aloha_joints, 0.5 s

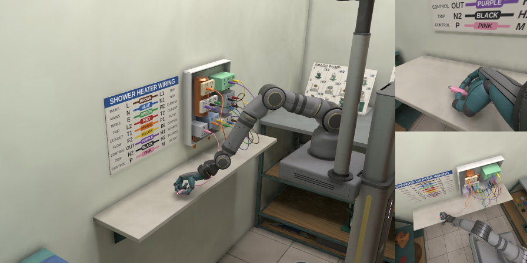R joints -44 63 5 87 7 -24 47, 450 468 22, -4 68 -73, 100 6 1, 2, tips 14 29 89, 15 48 92, 5 38 53. Torso joints 589. Base. Camera -478 1497 835, 59 -72 -37, -77 -63 1
[-0.773, 1.098, 0.080, 1.510, 0.128, -0.424, 0.826, 0.02, 0.014, 0.029, 0.089, 0.015, 0.048, 0.092, 0.005, 0.038, 0.053, 0.589, 0.000, 0.000, 0.000]

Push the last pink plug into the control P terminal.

[-0.792, 1.059, 0.060, 1.558, 0.175, -0.439, 0.817, 0.00, 0.016, 0.034, 0.088, 0.017, 0.042, 0.089, 0.005, 0.038, 0.053, 0.589, 0.000, 0.000, 0.000]
